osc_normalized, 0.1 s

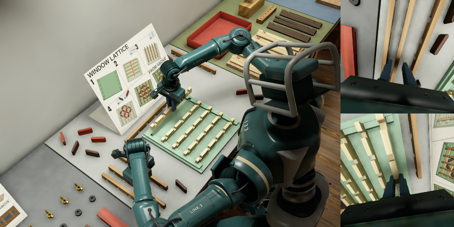R 482 -14 72, 0 -4 -100, 100 -2 0, 12. L 356 340 58, -1 0 -100, -2 -100 0, 28. Base. Camera -140 805 1161, 41 -53 -74, -80 -60 -1

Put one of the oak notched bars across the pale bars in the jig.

[-0.003, 0.005, -0.037, 0.000, 0.000, 0.000, 1.00, 0.000, 0.000, -0.031, 0.000, 0.000, 0.000, 0.50, 0.000, 0.000, 0.000]
